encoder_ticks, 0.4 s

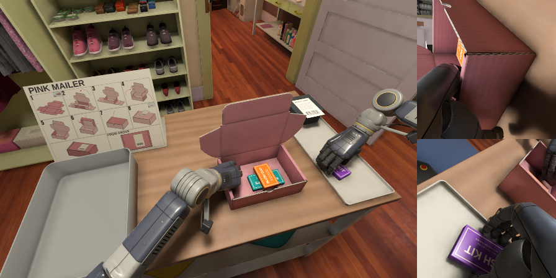R joints 58 77 -89 70 115 -91 -93, 453 -285 22, -5 -1 -100, -27 96 0, 62, tips 15 8 124, 21 85 125, 4 85 125, -13 85 121, -27 88 110. L joints 60 57 -92 112 57 -52 -55, 484 104 26, 61 6 -79, 0 100 8, 40, tips 15 -19 124, 21 -74 125, 4 -74 125, -12 -75 122, -28 -77 109. Torso joints 509. Base. Camera 154 183 584, 68 -8 -73, -18 -98 -5
2711,2930,1031,2846,3354,1009,987,62,15,8,124,21,85,125,4,85,125,-13,85,121,-27,88,110,2732,2694,1000,3318,2700,1452,1420,40,15,-19,124,21,-74,125,4,-74,125,-12,-75,122,-28,-77,109,509,0,0,2048

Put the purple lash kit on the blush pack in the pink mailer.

2712,2930,1032,2847,3354,1008,987,51,15,14,124,21,80,125,4,80,125,-13,80,121,-27,84,110,2732,2694,1000,3318,2700,1452,1420,40,16,-19,124,21,-74,125,4,-74,125,-12,-75,122,-28,-78,109,509,0,0,2048
